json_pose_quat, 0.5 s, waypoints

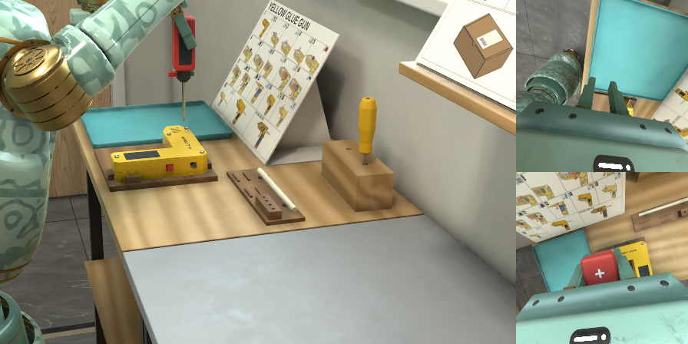R 536 45 246, 37 -15 -92, -38 -92 0, 42. L 443 259 160, 0 0 -100, 94 -33 0, 25. Base. Camera -347 -1388 616, 56 75 -36, 81 -59 2
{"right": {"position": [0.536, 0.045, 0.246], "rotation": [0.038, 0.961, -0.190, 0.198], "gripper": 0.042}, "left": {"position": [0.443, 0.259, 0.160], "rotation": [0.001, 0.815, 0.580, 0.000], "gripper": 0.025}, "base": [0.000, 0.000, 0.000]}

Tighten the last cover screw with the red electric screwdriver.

{"right": {"position": [0.542, 0.046, 0.241], "rotation": [0.037, 0.961, -0.190, 0.199], "gripper": 0.032}}
